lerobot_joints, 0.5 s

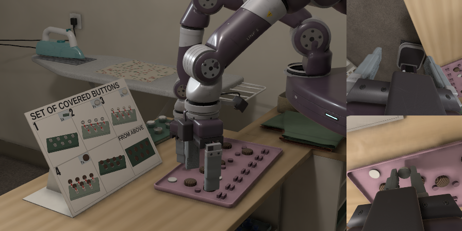R joints 26 49 29 95 1 7 25, 375 -343 832, 0 0 -100, -79 -61 0, 28. L joints 0 33 26 70 0 51 0, 535 191 1039, 0 0 -100, 0 -100 0, 94. Torso joints 797. Base. Camera 910 1104 1503, -31 -89 -33, -95 33 0
{"right_j1.pos": 26.3, "right_j2.pos": 49.4, "right_j3.pos": 29.1, "right_j4.pos": 94.9, "right_j5.pos": 0.7, "right_j6.pos": 6.7, "right_j7.pos": 25.1, "right_grip.pos": 29, "left_j1.pos": 0.3, "left_j2.pos": 32.8, "left_j3.pos": 26.2, "left_j4.pos": 69.6, "left_j5.pos": 0.0, "left_j6.pos": 51.5, "left_j7.pos": -0.3, "left_grip.pos": 100, "t1.pos": 796.7, "forward.pos": 0.0, "left.pos": 0.0, "turn_left.pos": 0.0}

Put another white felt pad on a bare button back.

{"right_j1.pos": 41.4, "right_j2.pos": 42.7, "right_j3.pos": 24.9, "right_j4.pos": 96.0, "right_j5.pos": -0.1, "right_j6.pos": 16.8, "right_j7.pos": 11.8, "right_grip.pos": 27, "left_j1.pos": 0.3, "left_j2.pos": 32.9, "left_j3.pos": 26.1, "left_j4.pos": 69.5, "left_j5.pos": 0.0, "left_j6.pos": 51.5, "left_j7.pos": -0.3, "left_grip.pos": 100, "t1.pos": 796.6, "forward.pos": 0.0, "left.pos": 0.0, "turn_left.pos": 0.0}
